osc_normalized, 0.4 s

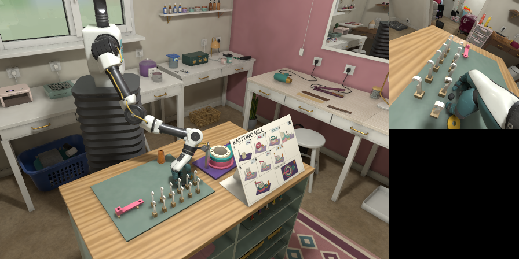R 334 -558 824, 11 -23 -97, -90 -43 0, 19, tips 15 23 124, 15 70 125, 6 43 74, -10 40 66, -21 39 60. Base. Camera 224 -1509 1672, 14 85 -51, 99 -15 2

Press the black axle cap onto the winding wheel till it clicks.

[-0.001, 0.001, -0.006, 0.000, 0.000, 0.000, 0.70, -0.001, 0.032, 0.000, 0.001, -0.020, 0.000, 0.000, 0.000, 0.000, 0.000, 0.000, 0.000, 0.000, 0.000, 0.000, 0.000, 0.000, 0.000]
